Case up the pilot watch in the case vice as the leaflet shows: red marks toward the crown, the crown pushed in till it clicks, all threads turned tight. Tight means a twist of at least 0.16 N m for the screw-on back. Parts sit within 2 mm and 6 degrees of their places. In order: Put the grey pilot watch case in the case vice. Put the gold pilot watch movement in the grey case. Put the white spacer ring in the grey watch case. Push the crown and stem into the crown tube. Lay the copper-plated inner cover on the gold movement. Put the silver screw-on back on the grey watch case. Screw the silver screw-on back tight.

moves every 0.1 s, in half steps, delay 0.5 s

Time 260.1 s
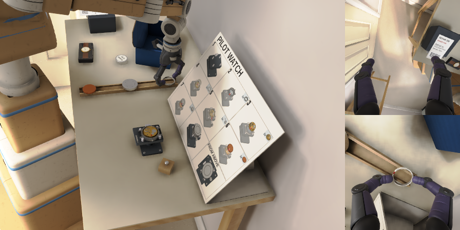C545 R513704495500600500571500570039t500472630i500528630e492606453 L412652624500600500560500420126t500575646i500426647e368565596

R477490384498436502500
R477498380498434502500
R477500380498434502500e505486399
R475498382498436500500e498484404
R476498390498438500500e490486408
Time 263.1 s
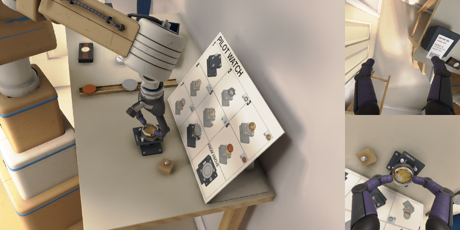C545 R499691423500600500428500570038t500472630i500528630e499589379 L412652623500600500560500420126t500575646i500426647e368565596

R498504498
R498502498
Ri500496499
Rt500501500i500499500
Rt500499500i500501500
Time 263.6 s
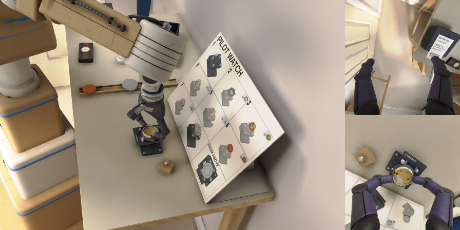C545 R500694423500600500428500569038t500473630i500528630e500591380 L412652623500600500560500420126t500575646i500426647e368565596

Rt500496500i500503500
Ri500504501
hold
hold
Ri500504501
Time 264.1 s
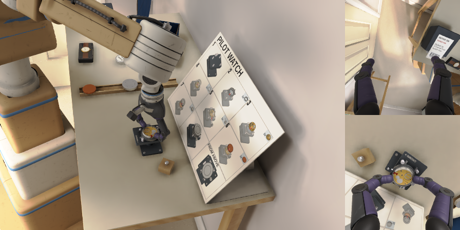C545 R500694423500600500428500569038t500473630i500528630e500591380 L412652623500600500560500420126t500575646i500426647e368565596

hold
Ri500504501
Ri500504502
hold
Ri500504502
Rt500499500i500501500
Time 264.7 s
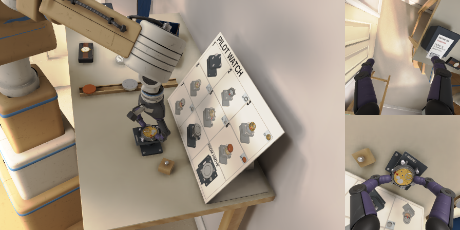C545 R500694423500600500428500569044t500469630i500530630e500591380 L412652623500600500560500420126t500575646i500426647e368565596

Ri500498499
hold
hold
hold
R498498500
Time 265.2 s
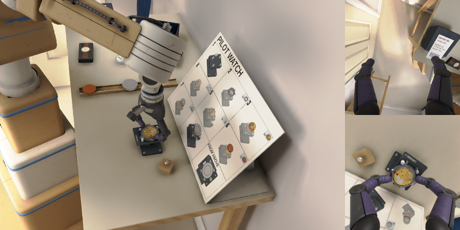C545 R500694423500600500428500569048t500469630i500534632e500591380 L412652623500600500560500420126t500575646i500426647e368565596

R498498502
R498498502
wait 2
R500482498500502498500
R501468494501508496500t500505500i500494500
R508464483500522488500t500511500i500488500
R516470466502538482500
R524478449503552475500t500505500i500495500
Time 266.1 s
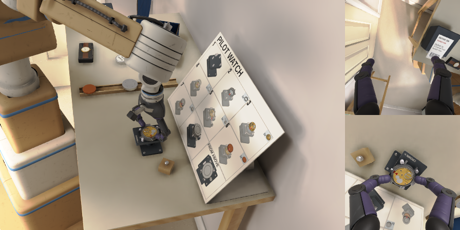C545 R500695424500600500428500569048t500468630i500532631e500591381 L412652623500600500560500420126t500575646i500426647e368565596

R528488438504558471500i500497500
R530496438508558471500t500501500
R529502442511554472500
R525510446511550474500t500500499i500496499
R521516457513544476500t500499500i500499500
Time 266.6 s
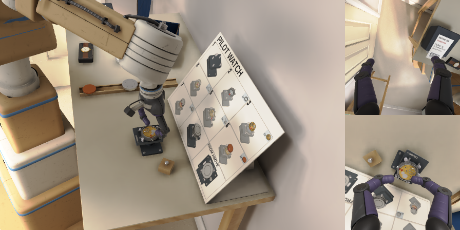C545 R501689421506600500436504577033t500475630i500525631e497588375 L412652623500600500560500420126t500575646i500426647e368565596

R513522472512534480500t500501500
R504526483510526483500i500501500
R501522492507516489500
R498516498503508494500
R496508501
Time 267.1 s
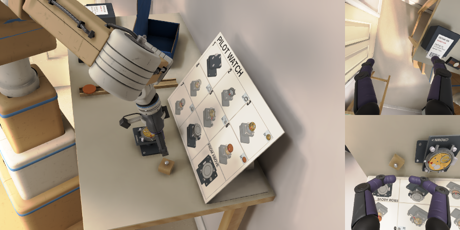C545 R510688405531595497487507599024t500479630i500520631e487587363 L412652623500600500560500420126t500575646i500426647e368565596

hold
hold
hold
hold
hold
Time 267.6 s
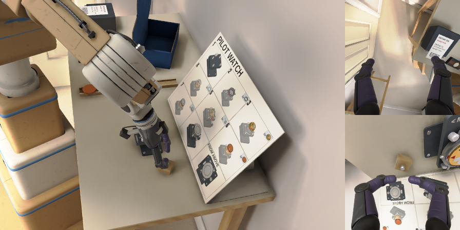C545 R513694401541591496509501600023t500479630i500520631e486589362 L412652623500600500560500420126t500575646i500426647e368565596

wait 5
R500510498
R504520499502500500500
R502526500
R500524498
R500520498e514510518
R498514498
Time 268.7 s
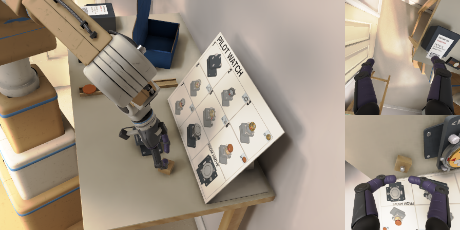C545 R513695401542591496509500600023t500479630i500520631e486589362 L412652623500600500560500420126t500575646i500426647e368565596

hold
hold
hold
Rt500504500i500495500
hold
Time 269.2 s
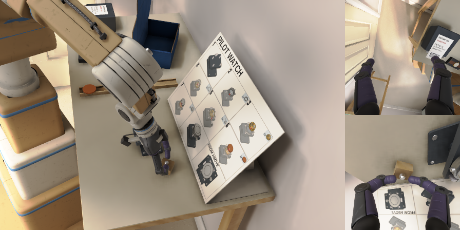C545 R514702401542591496509500600023t500480630i500520631e489592365 L412652623500600500560500420126t500575646i500426647e368565596

Rt500504500
Rt500503500i500495500
Rt500503500i500495500
Rt500503500i500495500
Rt500503500i500495500
Rt500502498i500495497
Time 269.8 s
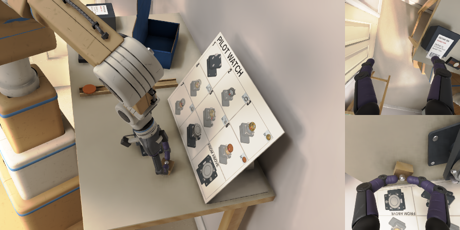C545 R514702401542591497509500600016t500483630i500516630e489592366 L412652623500600500560500420126t500575646i500426647e368565596

Rt500508494i500485490
Rt500514489i500477482
Rt500514491i500478484
Rt500512493i500481488
R498498500t500508496i500486492
Rt500507496i500488493
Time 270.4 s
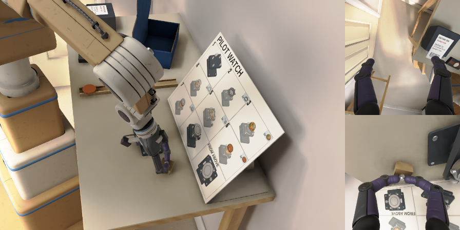C545 R513702401542591497509500600008t500486630i500511631e489592366 L412652623500600500560500420126t500575646i500426647e368565596

hold
R498496498
R498492498
R498486498
R498482500
R498478500
R498474498
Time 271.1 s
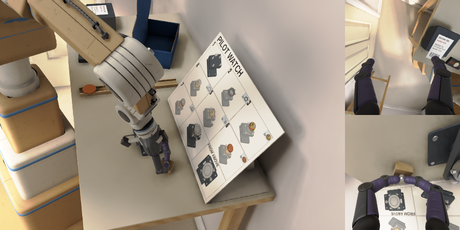C545 R514702401542591497509500600006t500487629i500510630e489592366 L412652623500600500560500420126t500575646i500426647e368565596

R498470498506504503500
R500470498517510508500
R499470496528516515500
R499468496541524521500
R498466496550530528500t500508496i500486492
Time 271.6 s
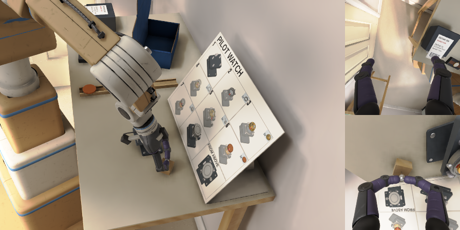C545 R514699401542591497509499600006t500487629i500510630e488590364 L412652623500600500560500420126t500575646i500426647e368565596

R494466499550530532500t500510495i500484490
R490468503549530534500t500512493i500481487
R485474508547530536500t500513492i500479485
R479484511548530540500t500515491i500477483
R475492513546530543500t500516489i500475480
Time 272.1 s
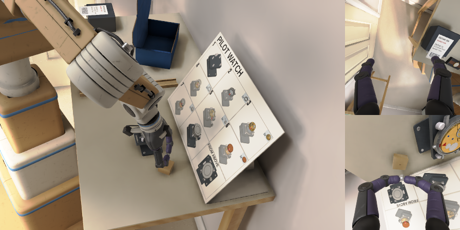C545 R514692401533594510522482596006t500487629i500510630e480584356 L412652623500600500560500420126t500575646i500426647e368565596

R475500513542528545500
R476508515541526549500
R481516512538524548500
R489522505534522546500
R492524503532518544500e556570557
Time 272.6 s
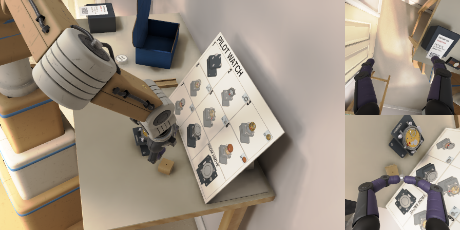C545 R510685403511589544556458571006t500488629i500510630e472580350 L412652623500600500560500420126t500575646i500426647e369565596

R492520503525512537500e532584548
R487518506522508533500
R491516507520508528500
R493518505518508528500
R494520503516510528500
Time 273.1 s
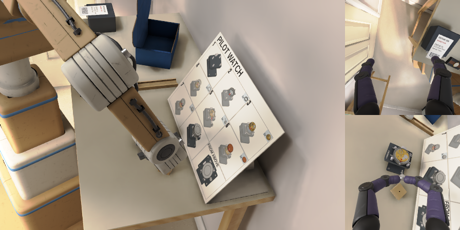C545 R505688407491569572587469539005t500488629i500510630e481586357 L412652623500600500560500420126t500575646i500426647e368565596

R495518507511510521500
R494512515507506511500
hold
R499500506t500514490i500479485
Rt500511493i500484490
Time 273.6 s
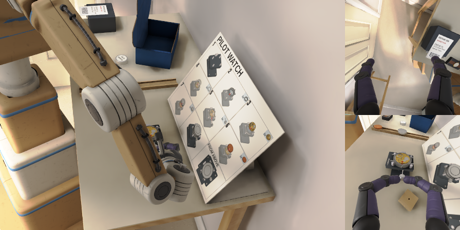C545 R504693408478549584595491530005t500488629i500509630e481611366 L412652623500600500560500420126t500575646i500426647e368565596

Rt500507496i500489494
hold
hold
hold
Rt500508495i500488493
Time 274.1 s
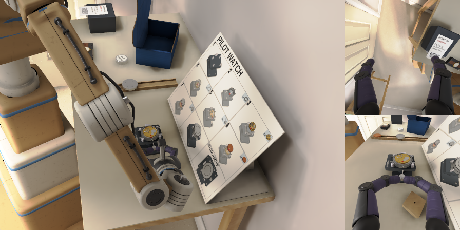C545 R503696410477542588597500525005t500488629i500509630e477621370 L412652623500600500560500420126t500575646i500426647e369565596

Ri500487492
Rt500509494
hold
R496496502500492500500
R497496506500484500500
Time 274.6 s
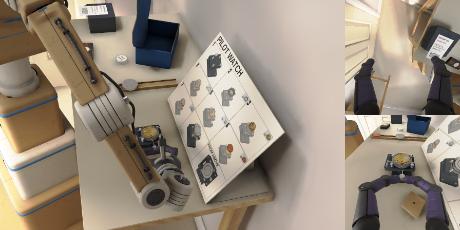C545 R503696410477542588597500525005t500487630i500509630e477621370 L412652623500600500560500420126t500575646i500426647e368565596

R497498508500486500500
R495498509
R495496507
R495496507
R495496507
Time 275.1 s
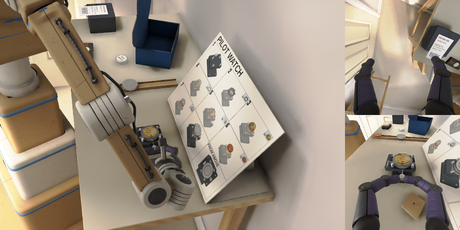C545 R503696410474542587596500529005t500487630i500510630e477621371 L412652623500600500560500420126t500575646i500426647e368565596

R497496506
R497496506
hold
hold
hold
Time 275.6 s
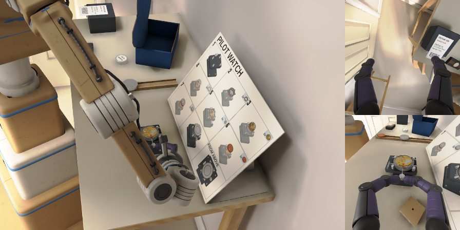C545 R502696412470542586594500533005t500487630i500510630e479622373 L412652623500600500560500420126t500575646i500426647e368565596

R496498502500504500500t500507495i500488492e501492494
R495498507500508500500e500486488
R495498509e503486490
R495498511e505490495
R495496509
R495496509
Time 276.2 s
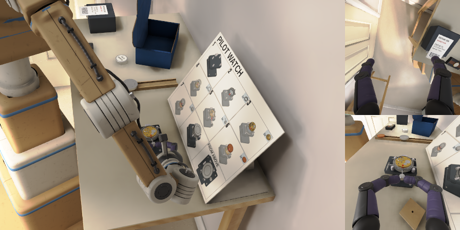C545 R502696413470542586594500533006t500487630i500510630e479621372 L412652623500600500560500420126t500575646i500426647e368565596

R495496509
R495496509t500509495i500487492
Rt500511494i500484490
R495496509t500512493i500482488
Rt500514491i500480486
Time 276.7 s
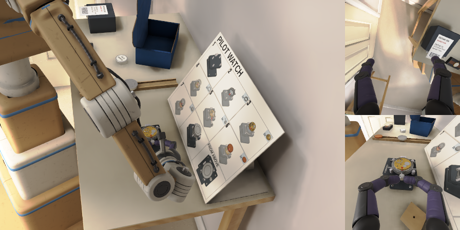C545 R502696415473542587596500530006t500487629i500510630e480618370 L412652623500600500560500420126t500575646i500426647e368565596

Rt500515490i500477484
Rt500517489i500475482
hold
Ri500475481
R497498504
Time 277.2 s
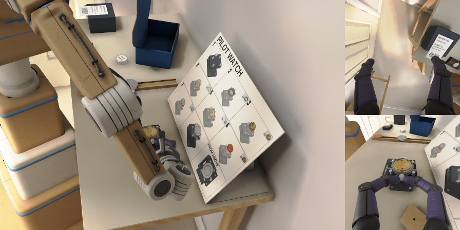C545 R502696416473542587596500529006t500487629i500510630e481617370 L412651623500600500560500420126t500575646i500426647e368565596

R498498500
R498498498
R499496496
R499496496t500514491i500479485
Rt500510493i500484489
Rt500509494i500485490
Rt500507495i500488492
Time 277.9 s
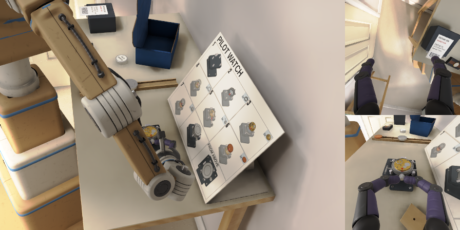C545 R502696416473542587596500530006t500487629i500510630e481617370 L412652623500600500560500420126t500575646i500426647e368565596

Rt500508495i500486492
Rt500510493i500484489
Rt500509495i500486492
Rt500503498i500495497
R496498501t500499500i500501500
Rt500496500i500503500
R498496500t500494500i500505500
Rt500483500i500518499
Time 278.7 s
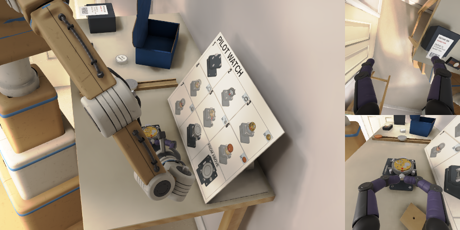C545 R502696416473542587596500530006t500487630i500510631e480618370 L412652623500600500560500420126t500575646i500426647e368565596

R500496498t500483501i500520500
R499496494t500488501
R499492490i500507500
R498478496499500496500
R495464507497496492500
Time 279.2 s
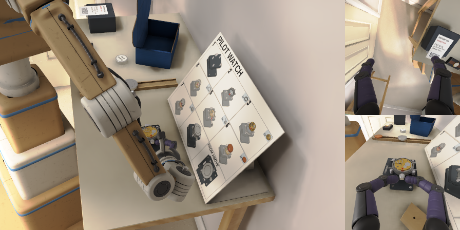C545 R502696416473542587596500530015t500482630i500514631e480618370 L412652623500600500560500420126t500575646i500426647e368565596

R485460522492492483500t500501499e537406475
R472466532489492477500e531390474
R456472538485490474500
R439480556479480464500
R421486577474470455500
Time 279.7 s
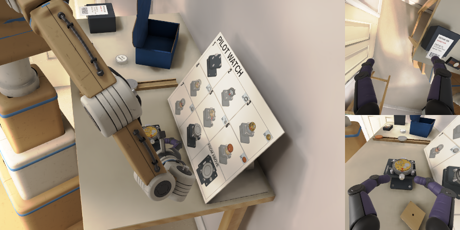C545 R502693415474543586595498530048t500467631i500532631e481616369 L412652623500600500560500420126t500575646i500426647e368565596

R412490586470464453500
R416492587468462454500
R418492587466460456500
R422494585467460462500
R419494589467458464500
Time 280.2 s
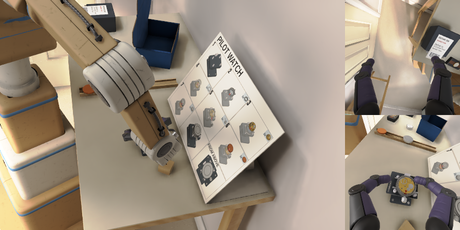C545 R495688424477557579591483538047t500468630i500532631e486592362 L412652623500600500560500420126t500575646i500426647e368565596

R422494585467458466500
R431494577470460470500
R437496575472462473500
R440498570473466479500
R442502568471466481500
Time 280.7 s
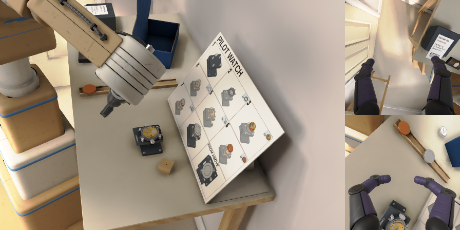C545 R471687448483585549556467576047t500468630i500532631e490592367 L412652623500600500560500420126t500575646i500426647e368565596

R445508559472468483500
R450514549474472485500e431476666
R462522537478476489500e435478621
R477532523483482492500
R487532510488486498500
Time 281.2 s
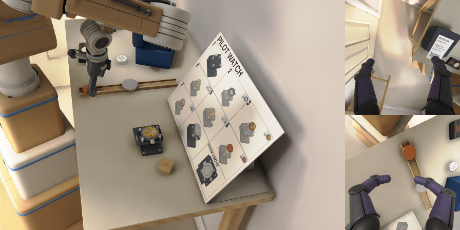C545 R454687468492597523518479596047t500468630i500532631e505602420 L412652624500600500560500420126t500575646i500426647e368565596

R496528501494492499500
R500516498498496498500
hold
hold
hold
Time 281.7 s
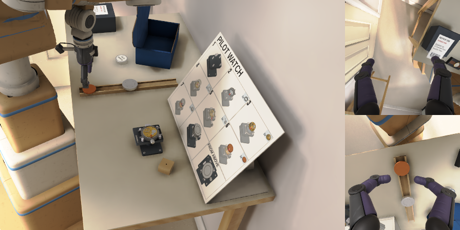C545 R445692478499600504496496600047t500468630i500532631e490599459 L412652624500600500560500420126t500575646i500426647e368565596

hold
hold
R499500496
R499500494
hold
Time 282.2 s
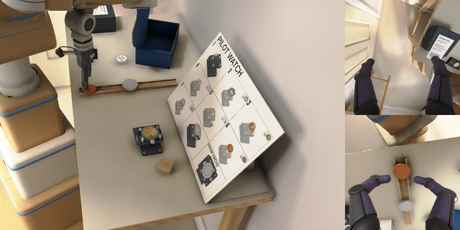C545 R444696478500600500492500600047t500468630i500532631e487602461 L412652624500600500560500420126t500575646i500426647e368565596

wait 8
R502508498
R501520496
R499526496
R499526496
R499520496
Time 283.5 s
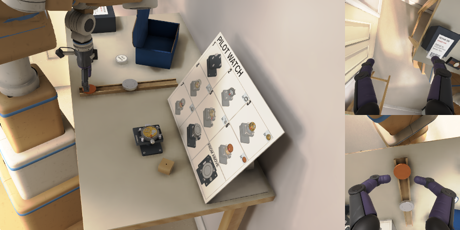C545 R444697478500600500492500600047t500468630i500532631e487602461 L412652624500600500560500420126t500575646i500426647e368565596

R499514496500500502500
R500506498
hold
hold
Rt500504500i500495500
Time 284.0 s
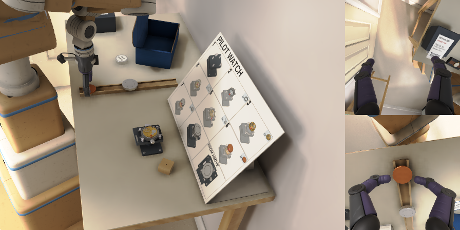C545 R445703478500600500492500600047t500468630i500532631e487606459 L412652624500600500560500420126t500575646i500426647e368565596

hold
Ri500495500
Ri500499500
Rt500503499i500497498
Rt500505498i500493497
Rt500506498i500492497
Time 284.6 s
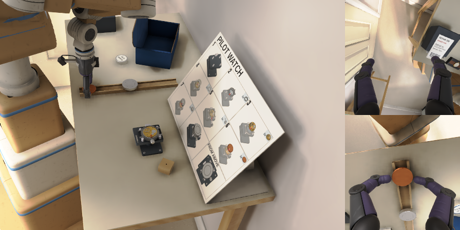C545 R444704478500600500492500600045t500469630i500531631e487607459 L412652624500600500560500420126t500575646i500426647e368565596

Rt500506498
hold
hold
R499478496500498500500
R501456496500494500500
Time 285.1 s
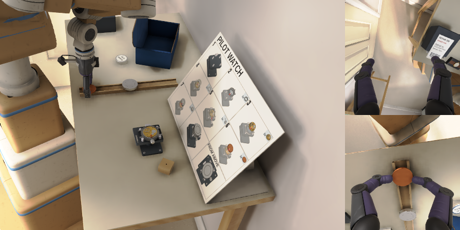C545 R444704478500600500492500600038t500472630i500527630e487607459 L412652624500600500560500420126t500575646i500426647e368565596

R510434487500484500500e521446503
R523422475500474500500
R548432449500464498500
R569454427500458498500
R584476413498456500500
R586492412498458500500
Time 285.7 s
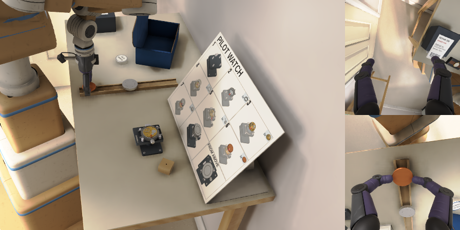C545 R445700478499600500490500599038t500472630i500527630e488605459 L412652624500600500560500420126t500575646i500426647e368565596

R586498412500458500500
R584498413500458500500e532476353
R584498413500458498500e515480349
R582498415498458498500e497490353
R574500420498462498500e485492369
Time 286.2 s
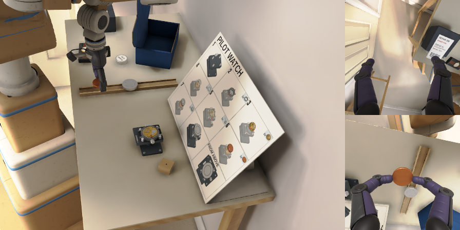C545 R456686466500600501462499593038t500472630i500527630e501591444 L412652624500600500560500420126t500575646i500426647e368565596

R569500427500464498500e478486390
R559502438500470500500
R554502447500472500500
R543508456498478498500e482504452
R534512463498482498500e486508468
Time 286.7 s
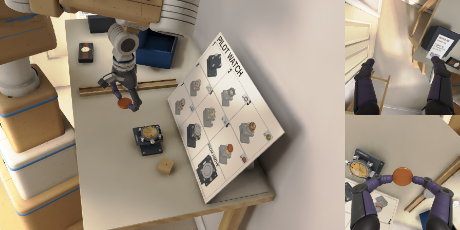C545 R479686444500600501431499572038t500472630i500527630e508587405 L412652624500600500560500420126t500575646i500426647e368565596

R517516478500488498500
R507518491500494498500
R500512498
hold
hold
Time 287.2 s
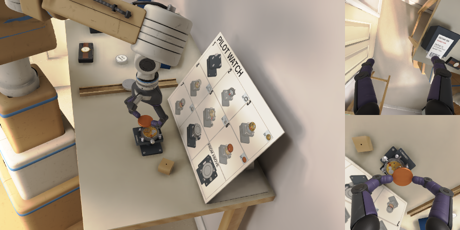C545 R497687426499600500412499548038t500472630i500527630e502585383 L412652623500600500560500420126t500575646i500426647e368565596

hold
hold
hold
hold
R498496502
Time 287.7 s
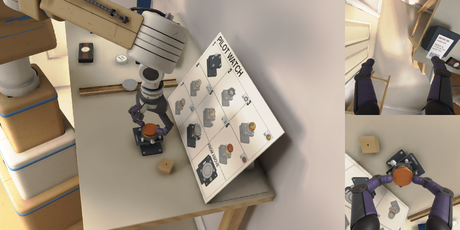C545 R499691423500600500410500543038t500472630i500527630e501587381 L412652623500600500560500420126t500575646i500426647e368565596

hold
hold
hold
R498498498
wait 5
R498500498
R498504498502498500500
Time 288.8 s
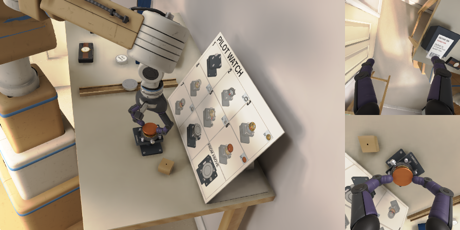C545 R499691424500600500410500543038t500472630i500527630e501587382 L412652623500600500560500420126t500575646i500426647e368565596

R498506498
R498506498
R498506498
R498506498
hold
R498502500
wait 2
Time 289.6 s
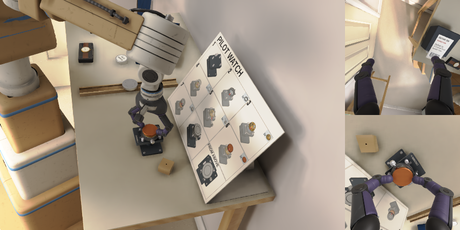C545 R499693424500600500409500542038t500472630i500527630e501588381 L412652623500600500560500420126t500575646i500426647e368565596

hold
Rt500503498i500496499
R498498498t500500501i500499500
Rt500498500i500502500
Rt500495500i500505500
Rt500496500
Ri500503500
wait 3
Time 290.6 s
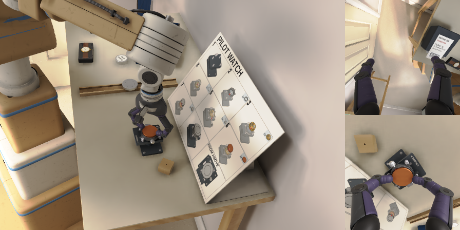C545 R499694424500600501409500542039t500472630i500527630e501588382 L412652623500600500560500420126t500575646i500426647e368565596

hold
R498488502500498500500t500496505i500504506
R497472506500494500500
R489464526500482500500
R479466557500464500500i500501501
R471476586500448500500
R465488601498438500500
R462494610498434500500e529500633
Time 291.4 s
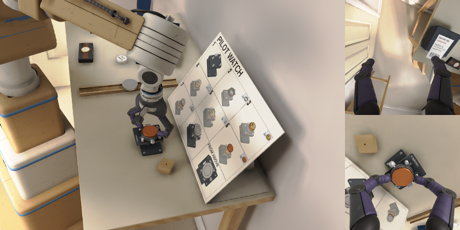C545 R499693424500600500409500542049t500466632i500533632e501588382 L412652623500600500560500420126t500575646i500426647e368565596

R460496610500434500500
R461496608502436500500
R461498606502434500500
R464498599500438500500
R469500589500446500500
